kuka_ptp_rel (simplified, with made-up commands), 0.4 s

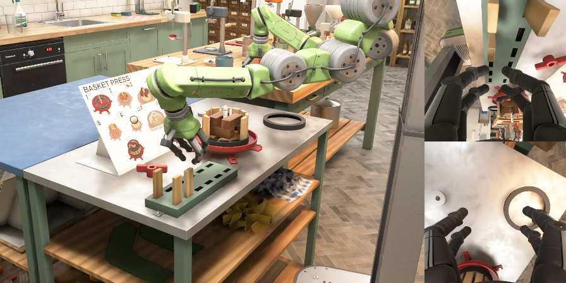R joints 14 -20 82 55 113 144 -87, 479 -340 193, 5 -19 -98, -98 -21 -1, 89, tips 19 -52 147, 18 53 147, -18 53 147, -18 -52 147. L joints 38 25 49 20 136 152 -109, 492 427 139, -9 -45 -89, 98 -20 1, 19, tips 18 18 146, 18 -18 146, -18 -18 146, -18 18 146. Torso joints 776. Base. Camera 87 1549 630, 28 -89 -36, -95 -30 2

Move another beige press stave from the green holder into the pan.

L: PTP_REL {A1 0.88, A2 4.46, A3 -8.01, A4 0.01, A5 2.17, A6 -4.81, A7 -0.25}
L: GRIP(12.4)
L: SET_thumb({thumb_x 0.0, thumb_y -4.4, thumb_z 0.3})
L: SET_index({index_x 0.0, index_y 4.8, index_z -0.1})
L: SET_middle({middle_x 0.0, middle_y 4.2, middle_z 0.2})
L: SET_ring({ring_x 0.0, ring_y -4.1, ring_z 0.0})
